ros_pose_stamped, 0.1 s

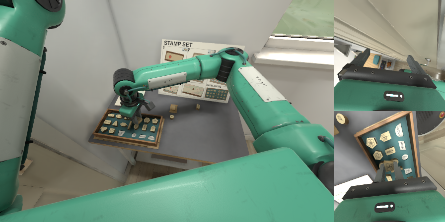R 458 50 75, 0 0 -100, -85 52 1, 25. L 238 295 767, -38 76 -52, 68 -15 -72, 110. Base. Head -12 52. Camera 129 -16 533, 60 -13 -79, -21 -98 0
right_pose: {position: {x: 0.4583, y: 0.0504, z: 0.0746}, orientation: {x: 0.490, y: -0.872, z: -0.002, w: 0.001}}
right_gripper: {position: 0.0250}
left_pose: {position: {x: 0.2379, y: 0.2953, z: 0.7671}, orientation: {x: -0.759, y: -0.432, z: -0.023, w: 0.487}}
left_gripper: {position: 0.1100}
base: {forward: 0.0000, left: 0.0000, turn_left: 0.000}
head: {pan: -0.215, tilt: 0.908}

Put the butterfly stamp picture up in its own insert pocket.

right_pose: {position: {x: 0.4424, y: 0.1096, z: 0.0748}, orientation: {x: 0.535, y: -0.845, z: -0.006, w: -0.001}}
right_gripper: {position: 0.0191}
left_pose: {position: {x: 0.2376, y: 0.2964, z: 0.7669}, orientation: {x: -0.759, y: -0.432, z: -0.023, w: 0.487}}
